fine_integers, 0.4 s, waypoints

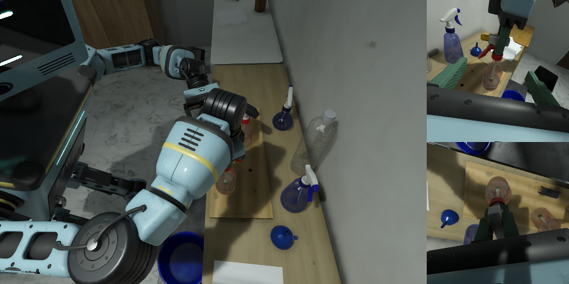R 571 -11 189, 1 2 -100, -46 89 2, 16. L 530 107 212, 34 -91 -26, -94 -35 0, 104. Base. Camera 572 -330 720, -6 58 -81, 100 3 -5
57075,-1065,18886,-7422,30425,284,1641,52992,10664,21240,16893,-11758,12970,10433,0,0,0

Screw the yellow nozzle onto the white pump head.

56850,-1018,18584,-7427,30454,171,49,53021,10653,21221,16891,-11758,12974,10433,-3,7,-1
